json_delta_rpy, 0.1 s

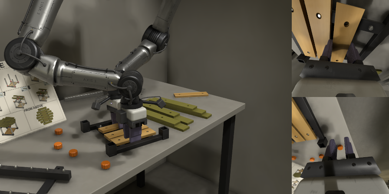R 309 -176 837, 0 0 -100, 100 6 0, 24. L 84 -114 777, 13 2 -99, -99 -5 -13, 41. Base. Camera 1157 -610 1317, -81 47 -35, 50 87 -1

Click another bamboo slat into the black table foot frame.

{"left": {"position": {"x": -0.1, "y": -0.1, "z": -0.8}, "grip": 0.60}}
